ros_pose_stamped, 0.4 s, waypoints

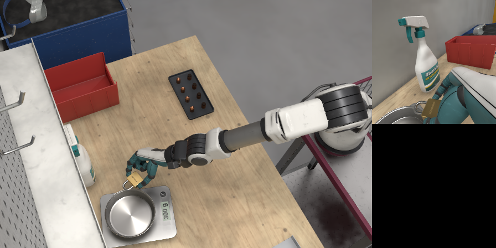R 998 -174 105, 62 24 -74, 35 -94 0, 21, tips 15 22 124, 15 71 125, 7 45 63, -10 43 56. Camera 1106 342 1300, -23 -45 -86, -91 41 3
pose: {position: {x: 0.9979, y: -0.1737, z: 0.1050}, orientation: {x: -0.919, y: -0.167, z: -0.352, w: 0.066}}
gripper: {position: 0.0210}
thumb: {thumb_x: 0.0149, thumb_y: 0.0220, thumb_z: 0.1241}
index: {index_x: 0.0145, index_y: 0.0711, index_z: 0.1253}
middle: {middle_x: 0.0066, middle_y: 0.0449, middle_z: 0.0631}
ring: {ring_x: -0.0101, ring_y: 0.0426, ring_z: 0.0558}

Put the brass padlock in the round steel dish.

pose: {position: {x: 1.0405, y: -0.1054, z: 0.0879}, orientation: {x: -0.906, y: -0.218, z: -0.352, w: 0.086}}
gripper: {position: 0.0058}
thumb: {thumb_x: 0.0170, thumb_y: 0.0428, thumb_z: 0.1185}
index: {index_x: 0.0178, index_y: 0.0493, index_z: 0.1193}
ring: {ring_x: -0.0101, ring_y: 0.0426, ring_z: 0.0557}
